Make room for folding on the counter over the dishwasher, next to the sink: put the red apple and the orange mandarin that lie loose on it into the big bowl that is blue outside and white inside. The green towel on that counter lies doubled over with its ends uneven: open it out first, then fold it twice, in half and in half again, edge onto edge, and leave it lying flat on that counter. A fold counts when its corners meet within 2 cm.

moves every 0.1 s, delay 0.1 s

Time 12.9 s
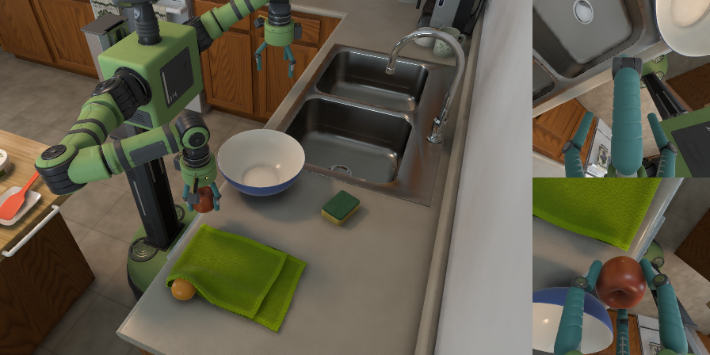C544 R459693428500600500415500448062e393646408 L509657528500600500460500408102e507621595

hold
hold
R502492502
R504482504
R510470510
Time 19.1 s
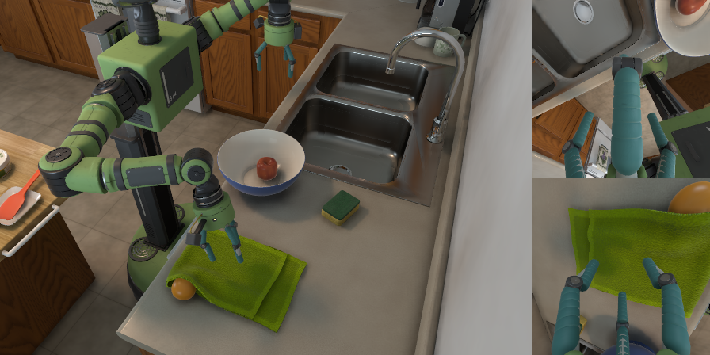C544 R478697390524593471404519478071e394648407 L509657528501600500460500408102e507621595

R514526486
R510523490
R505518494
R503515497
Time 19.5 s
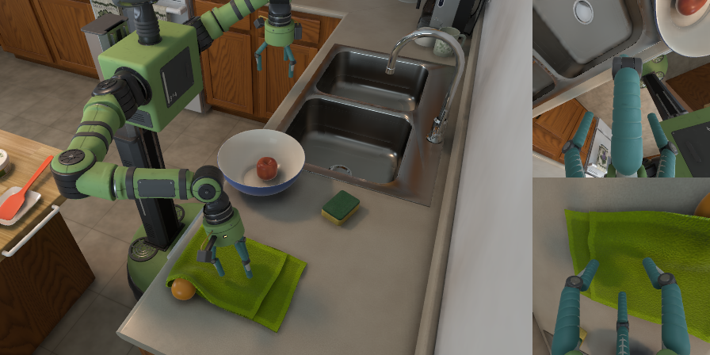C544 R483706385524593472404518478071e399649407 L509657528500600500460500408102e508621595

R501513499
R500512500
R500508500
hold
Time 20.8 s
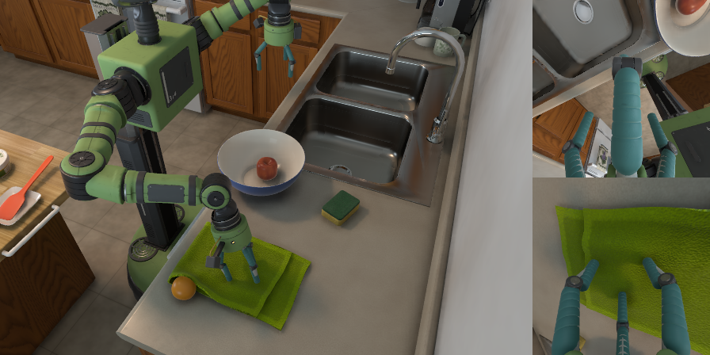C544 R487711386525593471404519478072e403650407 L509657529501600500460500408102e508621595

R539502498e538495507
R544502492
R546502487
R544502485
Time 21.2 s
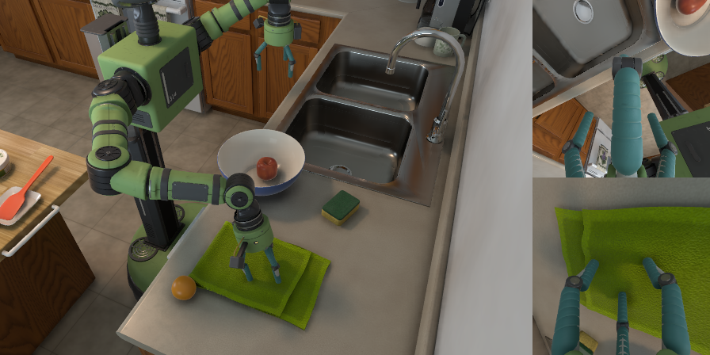C544 R501711385524593472404518478072e416649410 L509657529501600500460500408102e507621595

R539502485
R526502490
R513502494
hold
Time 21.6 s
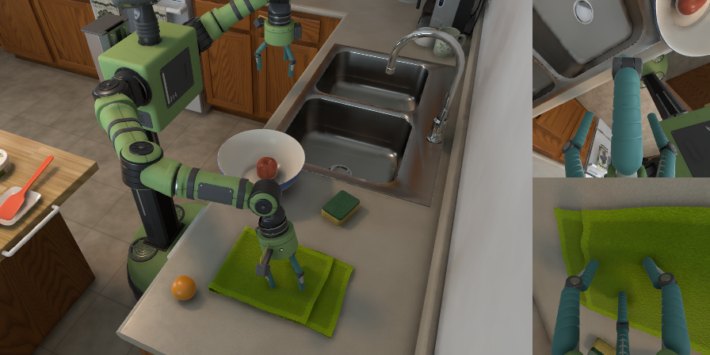C544 R513711381524593472404518478072e431651415 L509657529500600500460500408102e507621595

R501502499
hold
R501501499
R499494499501500501500
R497484499502500502500
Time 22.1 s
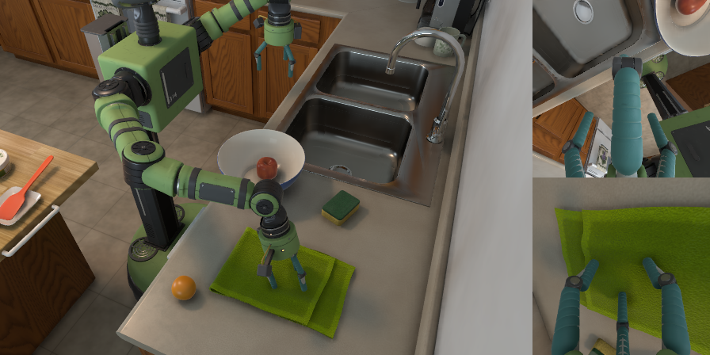C544 R513711381525593472404519478072e433651416 L509657529500600500460500408102e507621595

R491469499504501503500
R483459500506502505503
R466462498507502506500
R452473497508502506504
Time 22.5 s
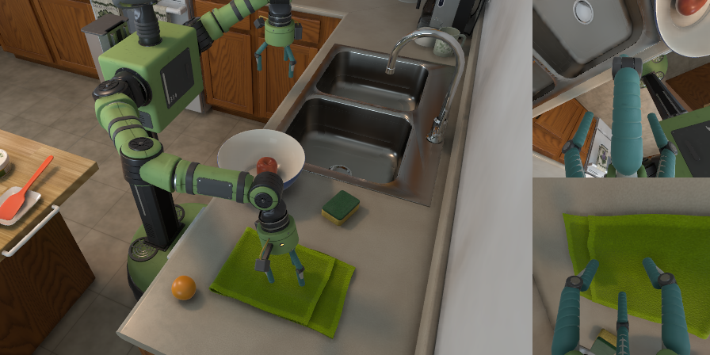C544 R511702380521595475403516480072e432647416 L509657528500600500460500408102e507621595

R442485495508502506500
R438491495508502506500
R437494495507502506500
R437494496507502506505
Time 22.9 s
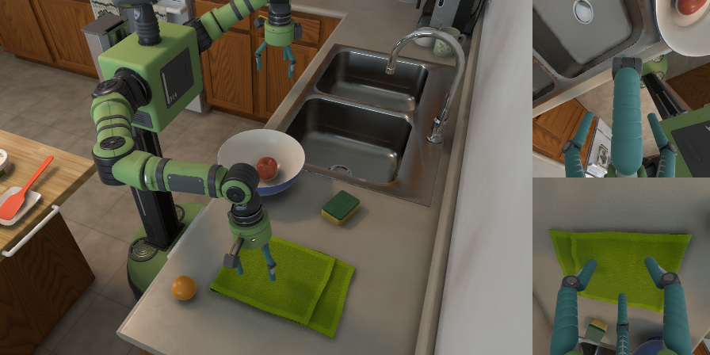C544 R492694379513598484402511483076e419644411 L509657528500600500460500408102e507621595

R437494496507503506500
R437494495508503507500e459502496
R439494495508502506500e461502498
R444495495507502506500e466502500
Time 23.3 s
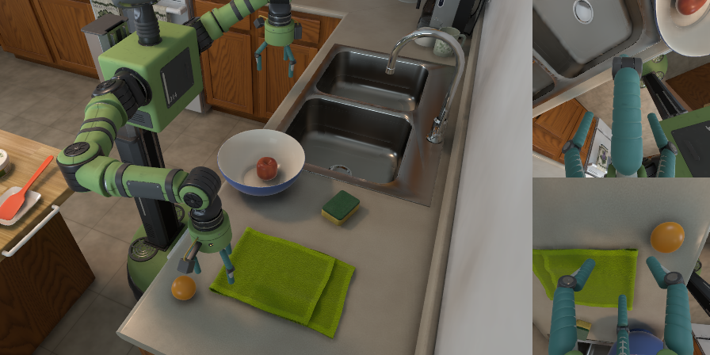C544 R470692377506599492401505487081e402645408 L509657528500600500460500408102e507621595

R456496497505501505500
R469497498504501504503
R483498499
hold
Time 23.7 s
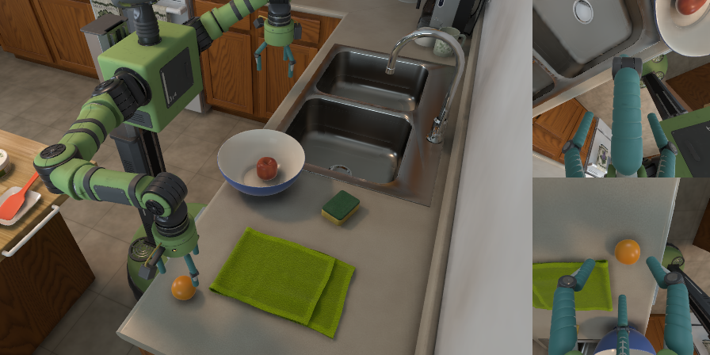C544 R453690376501600499401500489081e392646408 L509657528500600500460500408102e507621595

hold
hold
hold
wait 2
R500509500
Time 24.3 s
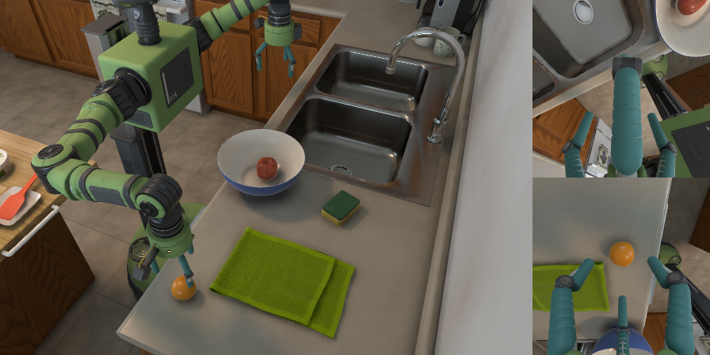C544 R451690375500600500401500489084e391646408 L509657528500600500460500408102e507621595

R500519500
R499530499
R499536499
R499537499
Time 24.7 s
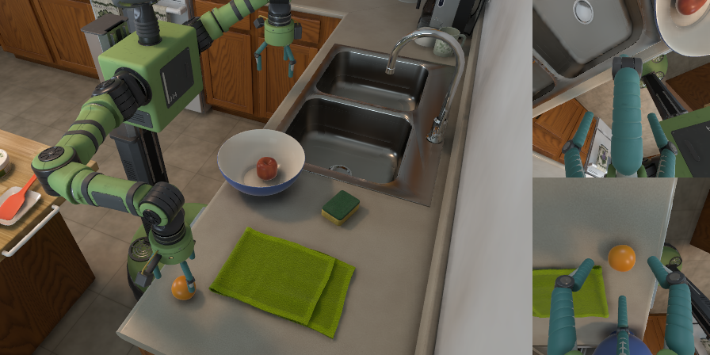C544 R451697375499600500401499489084e390648408 L509657528500600500460500408102e507621595

R500534500
R500528500
R500523500
R500514500
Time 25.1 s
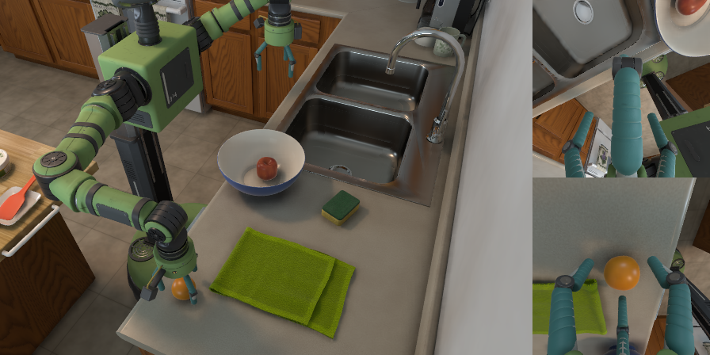C544 R451709375499600500401499489084e389651408 L509657528500600500460500408102e507621595

hold
hold
R500500500500500500481
hold
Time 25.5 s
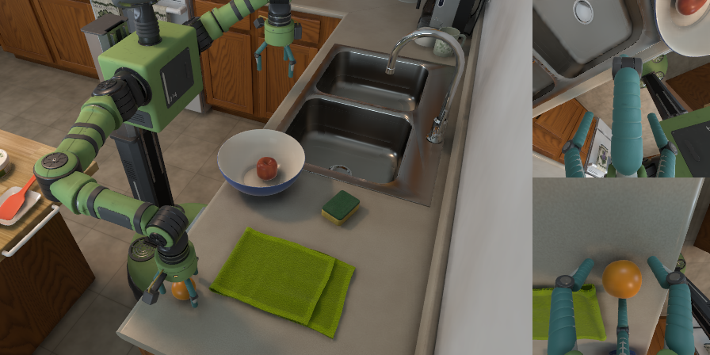C544 R451711375500600500401500489084e389651408 L509657528500600500460500408102e507621595

hold
hold
R500500500500500500482
hold
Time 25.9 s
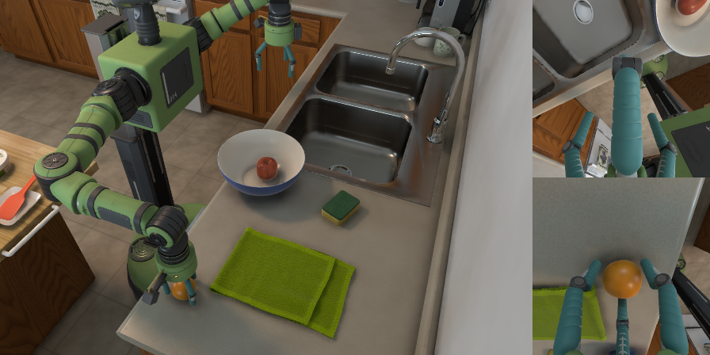C544 R451711375500600500401499489062e389651408 L509657528500600500460500408102e507621595

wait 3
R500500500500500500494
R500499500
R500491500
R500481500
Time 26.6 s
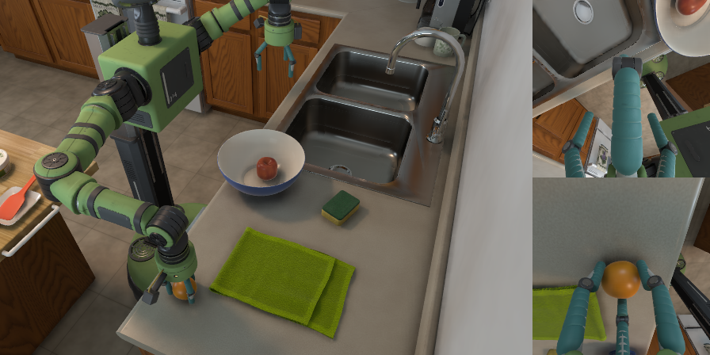C544 R451711375499600500401499489052e389651408 L509657528500600500460500408102e507621595

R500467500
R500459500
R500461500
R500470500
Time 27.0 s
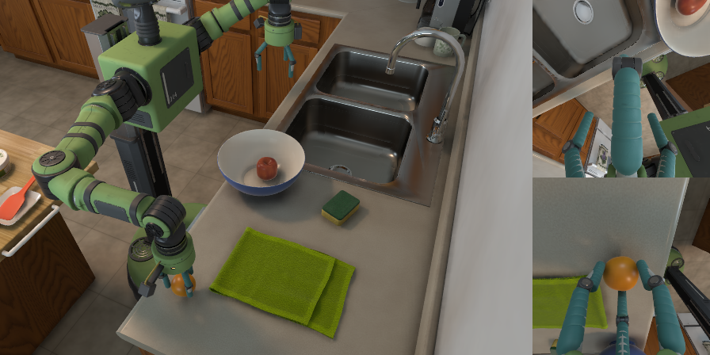C544 R451702375500600500401500489053e389650408 L509657528500600500460500408102e507621595

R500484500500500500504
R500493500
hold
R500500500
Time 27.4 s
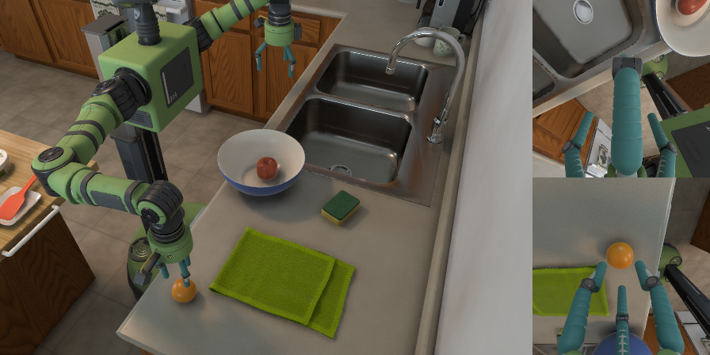C544 R451694375500600500401500489047e390648408 L509657528500600500460500408102e507621595

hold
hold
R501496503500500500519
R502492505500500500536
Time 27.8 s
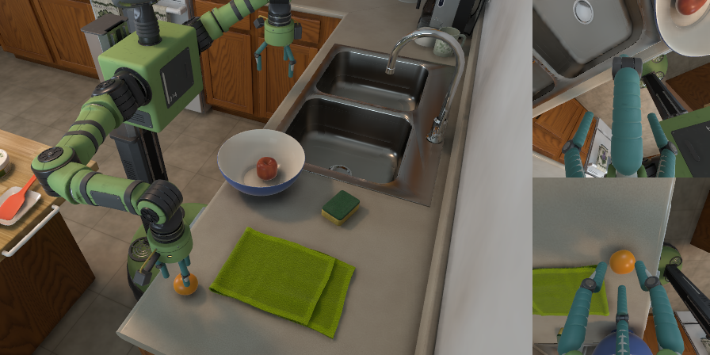C544 R451694375500600500401500489047e390648408 L509657528500600500460500408102e507621595

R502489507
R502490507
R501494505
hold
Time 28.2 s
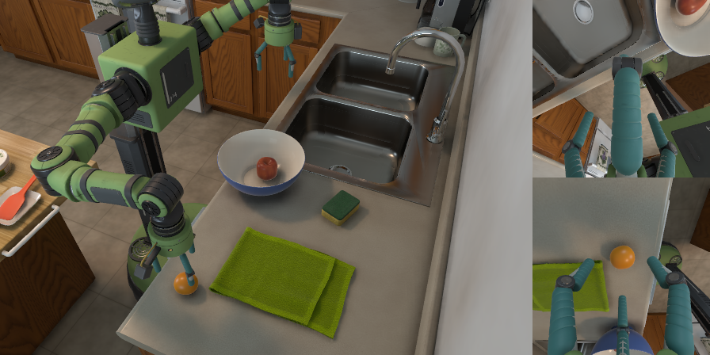C544 R452691377500600499401500489083e390647408 L509657528500600500460500408102e507621595

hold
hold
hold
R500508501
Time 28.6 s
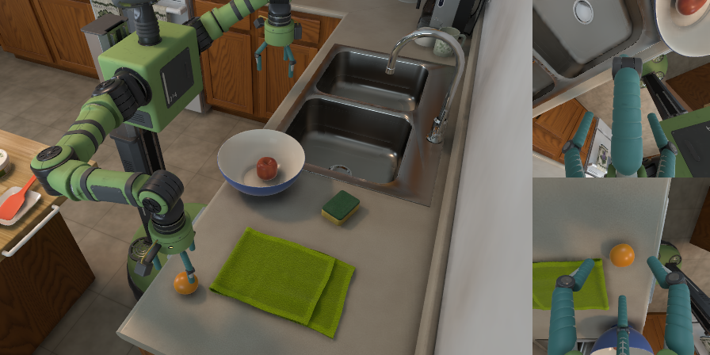C544 R452690378500600500401500489083e390647408 L509657528500600500460500408102e507621595

R500518501
R500530501
R500536501
R500537501
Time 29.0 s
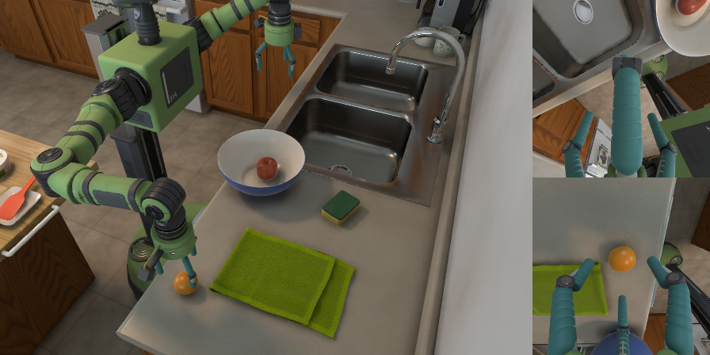C544 R452697378500600500401500489083e389649408 L509657528500600500460500408102e507621595

R500534501
R500528500
R500523500
R500514500
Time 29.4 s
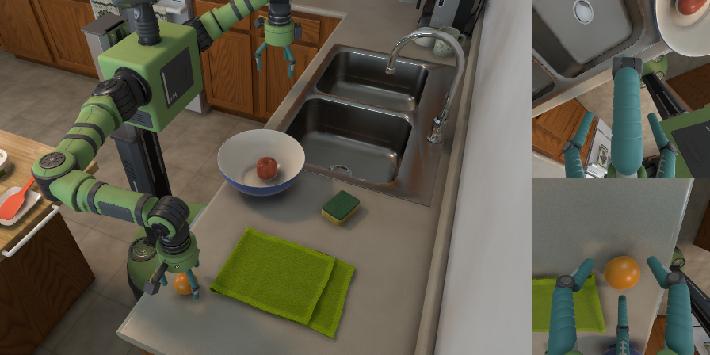C544 R452709378500600500401500489083e388651408 L509657528500600500460500408102e507621595

R500507500
hold
R500500500500500500482
hold
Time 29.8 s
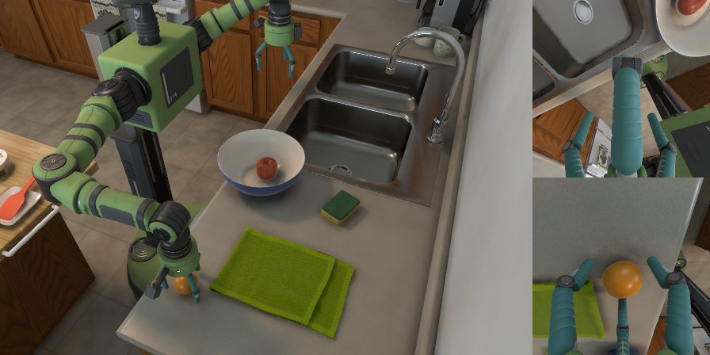C544 R452711378500600500401500489083e388652408 L509657528500600500460500408102e507621595

hold
hold
R500500500500500500482
hold
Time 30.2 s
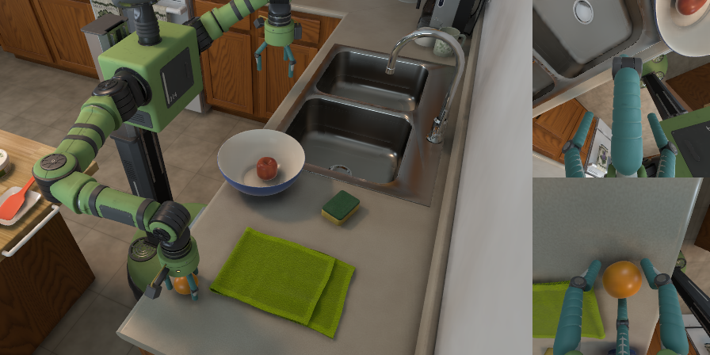C544 R452711378500600500401500489062e388652408 L509657528500600500460500408102e507621595

hold
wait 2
R500500500500500500494
R500498500
R500491500
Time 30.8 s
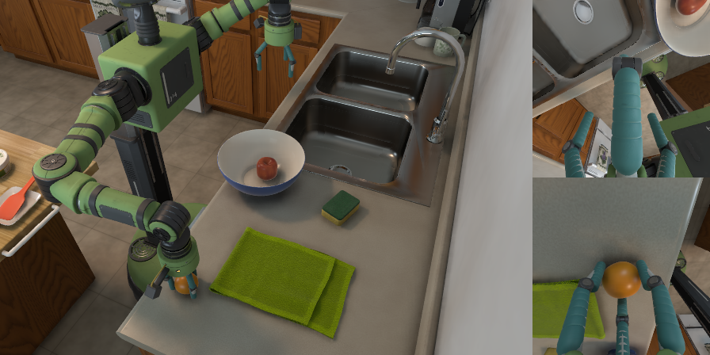C544 R452711378500600500401500489052e388652408 L509657528500600500460500408102e507621595

R500481500
R500468500
R500459500
R500460500
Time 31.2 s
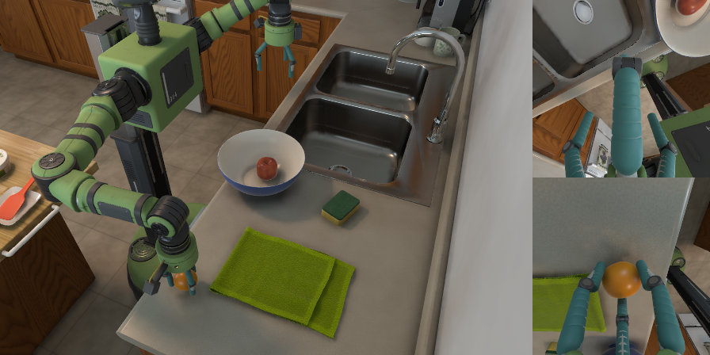C544 R452706378500600500401500489052e388651408 L509657528500600500460500408102e507621595

R500469501
R500483501
hold
hold
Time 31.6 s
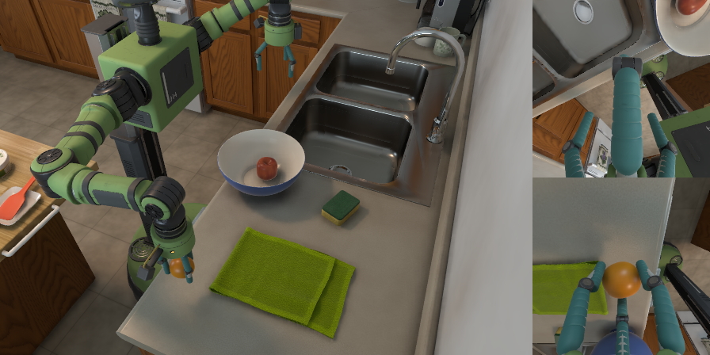C544 R452694378500600500401500489052e389649408 L509657528500600500460500408102e507621595

hold
R503497507500499500500
R507494517500498500500
R514489532500496500500
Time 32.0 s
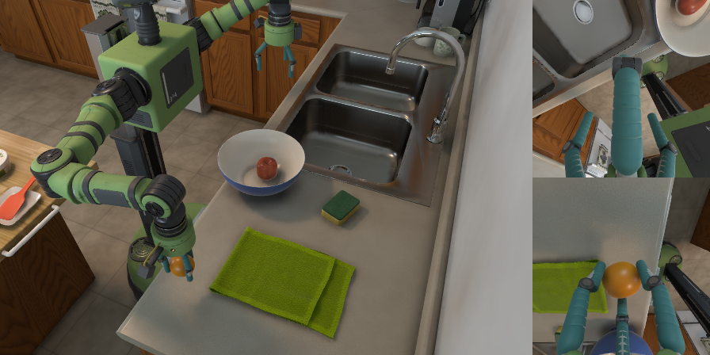C544 R452693379500600500401500489052e389649408 L509657528500600500460500408102e507621595

R518485543501494500500e506493500
R522482551501492500500e509491500
R523480555501491500500e514489500
R523480556500491500500e519489500
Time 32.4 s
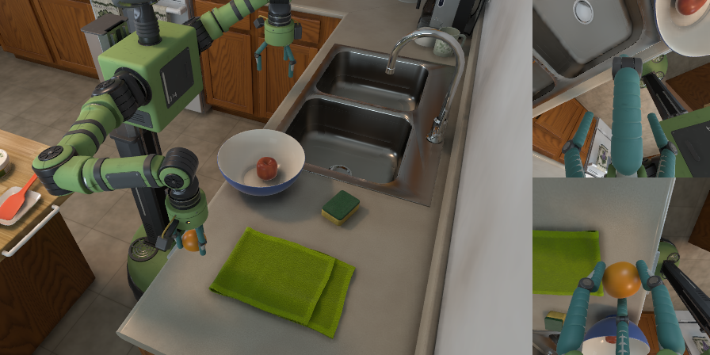C544 R459688395500600500402500481052e391647408 L509657528500600500460500408102e507621595

R523481557500492500500e521487501
R524483557501492500500e525486502
R524485558501492500500e529485503
R525488558501491500500e532487504
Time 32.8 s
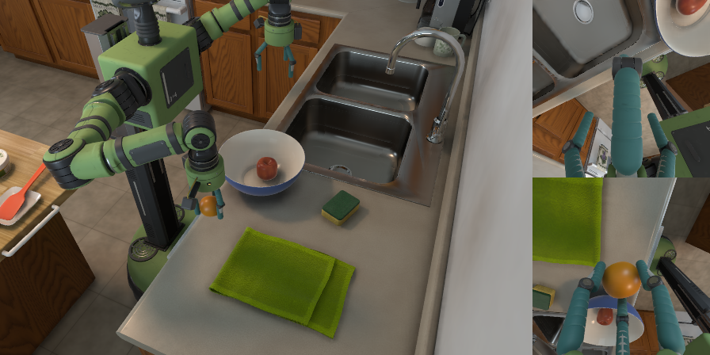C544 R467682415500600499404500471052e398642408 L509657528500600500460500408102e507621595

R525492559501491500500e535486506
R525497559501491500500e537487508
R525499559501492500500e540487511
R525500559500492500500e542487514
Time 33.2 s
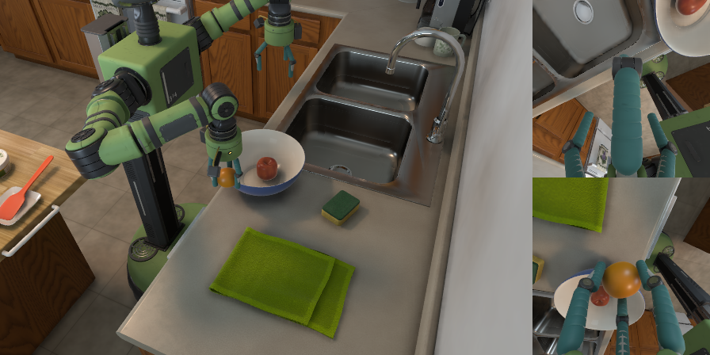C544 R476679436500600500408500461052e411637410 L509657528500600500460500408102e507621595

R524502558500492500500
R523510556500491499500
R521522550501492499500
R515538536
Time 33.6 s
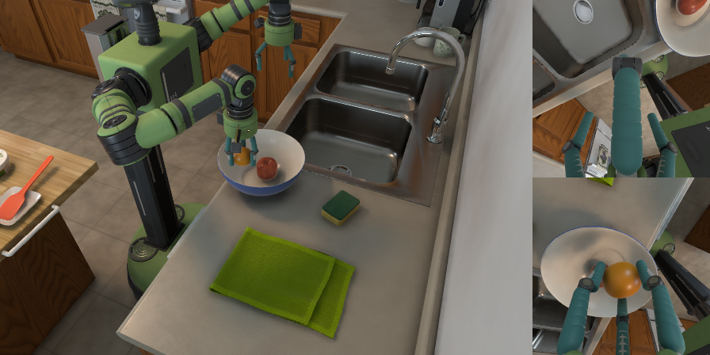C544 R484681456500600499413499452052e426633416 L509657528500600500460500408102e507621595

R508551520501497500500
R503554507
R500548501
R499537499
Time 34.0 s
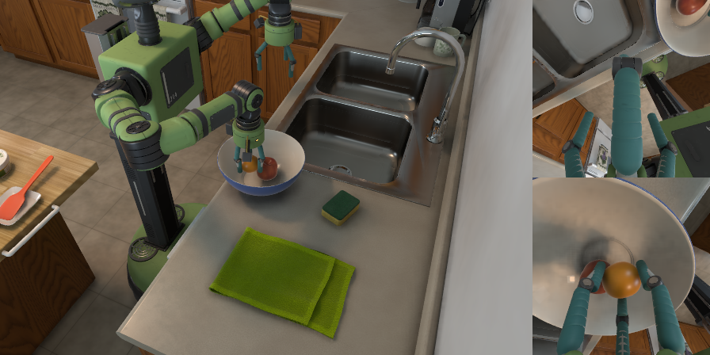C544 R487698464500600500414500448052e434639418 L509657528500600500460500408102e507621595

R500526500500501499516
R500515500
R500506500500500500500
hold
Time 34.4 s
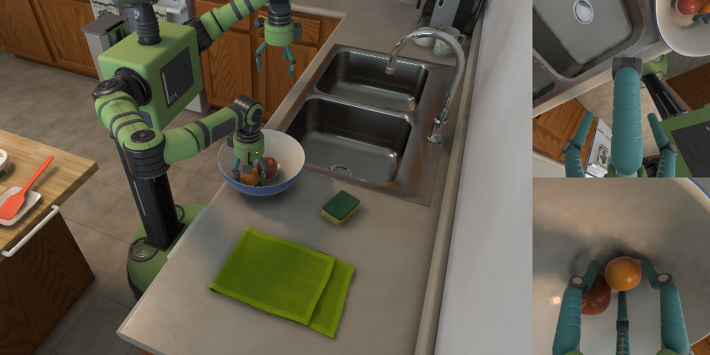C544 R488706464500600500414500449068e435644418 L509657528500600500460500408102e507621595

hold
hold
hold
hold
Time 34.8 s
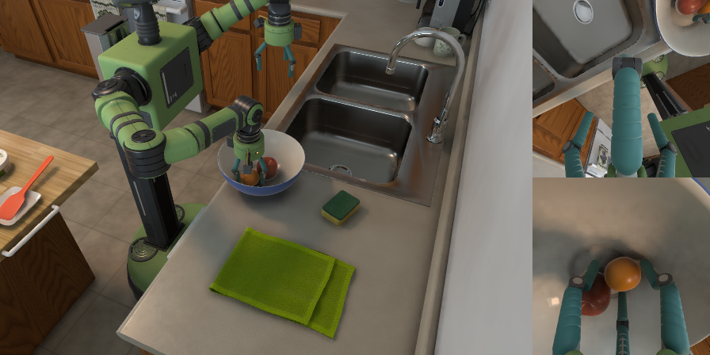C544 R487706464500600500414500449067e435645418 L509657528500600500460500408102e507621595

R500493500e498493500
R500482499
R500464500
R500451499
R503444493499500499500
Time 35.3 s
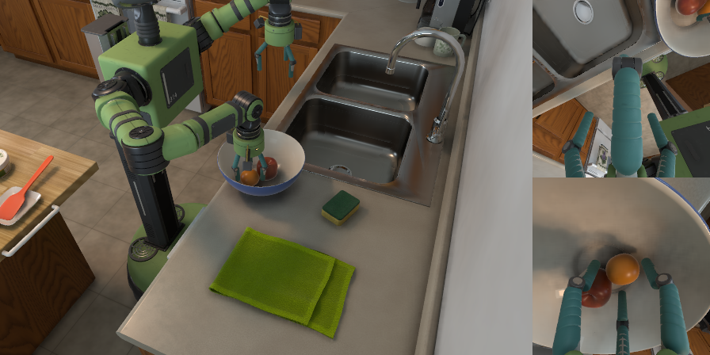C544 R487701464500600500414500448068e435641418 L509657528500600500460500408102e507621595

R506446483498501497500
R512460468494502492500
R517477455491503487500
R521490444489504484500
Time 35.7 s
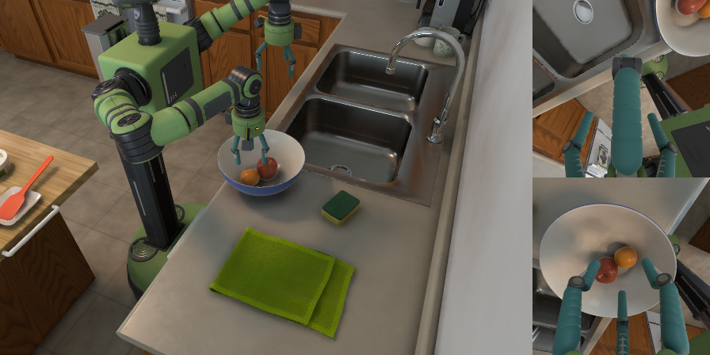C544 R489682459504600497414502449068e431634418 L509657529500600500460500408102e507621595

R523496440488504483500
R524499437487504483500e476505489
R524501437487503482497
R524503437487503482500
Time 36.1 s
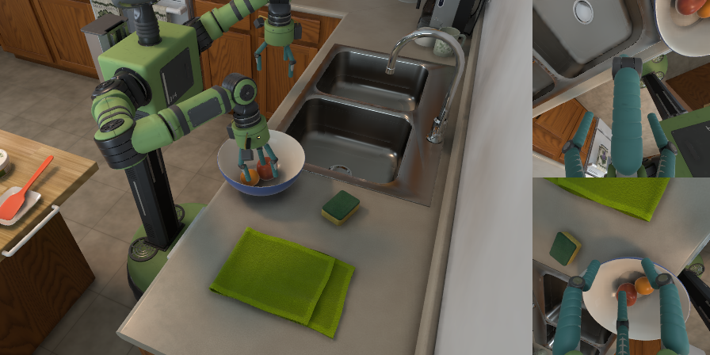C544 R497680438523596483413513452068e423635414 L509657528500600500460500408102e507621595

R524507438488503482488
R524513439488504482500
R523517440487504482488
R522521441487504482500
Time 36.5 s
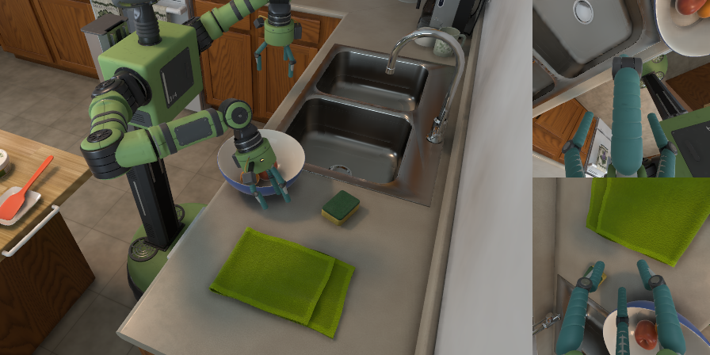C544 R506682416542585469415525453055e416640411 L509657528500600500460500408102e507621595

R522523443487503482490
R521524445488503483500
R519523449489503484495e498517498
R515519460491502487500
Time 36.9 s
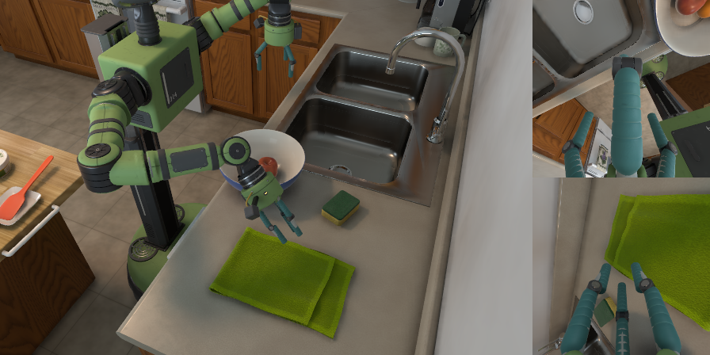C544 R514689395557569454419535452036e413648409 L509657528500600500460500408102e507621595

R511513472494501490500
R506507486497501494500
hold
R501501499499500499500
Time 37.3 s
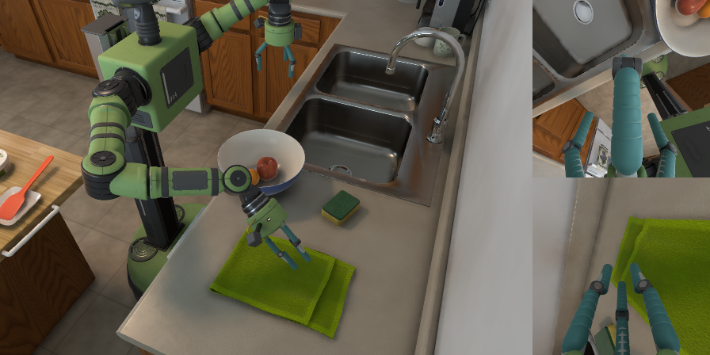C544 R518694384564557448423541451031e413652409 L509657528500600500460500408102e507621595

hold
hold
R505507496
R511514491
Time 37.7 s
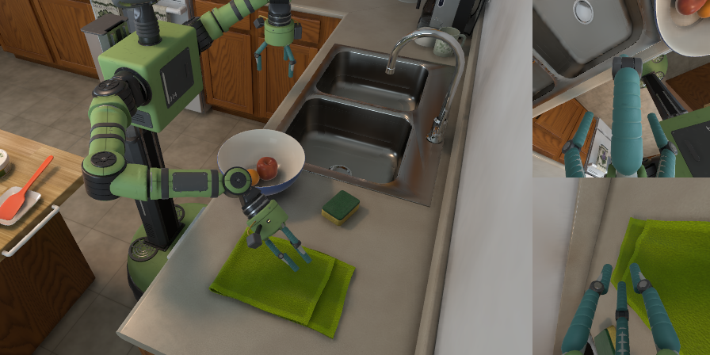C544 R519695383564556447423541451031e413652409 L509657528500600500460500408102e507621595

R516524487
R518529486
R513528489
R508523493
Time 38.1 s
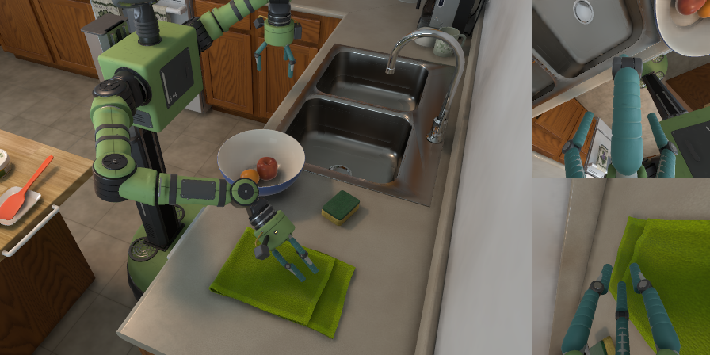C544 R523702379564556447423541451031e418655410 L509657528500600500460500408102e507621595

R503517497
R501514500
R500510500
R500505500
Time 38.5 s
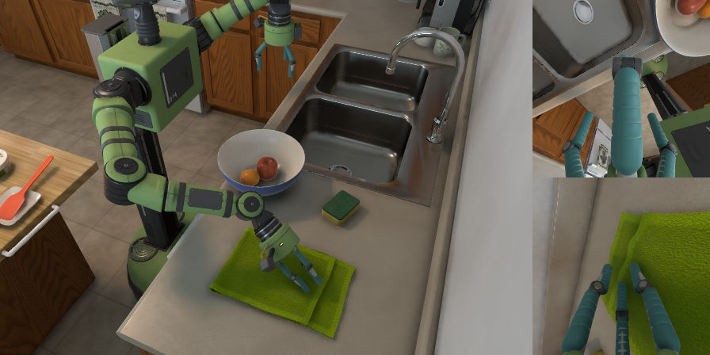C544 R525709378564556447423541451031e421658411 L509657528500600500460500408102e507621595

hold
hold
R500503500
R500505499
hold
